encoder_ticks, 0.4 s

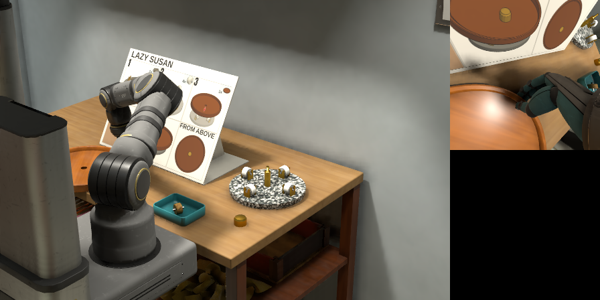R joints -20 66 53 71 121 -76 -39, 403 383 18, -20 40 -89, 39 -80 -45, 5, tips 12 31 104, 22 47 104, 6 50 105. Torso joints 480. Base. Camera -805 -1039 917, 68 60 -42, 65 -76 -1
1824,2793,2655,2852,3424,1185,1599,5,12,31,104,22,47,104,6,50,105,480,0,0,2048

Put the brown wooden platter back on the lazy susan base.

1840,2751,2683,2853,3449,1148,1581,0,20,71,75,16,28,94,3,27,89,480,0,0,2048
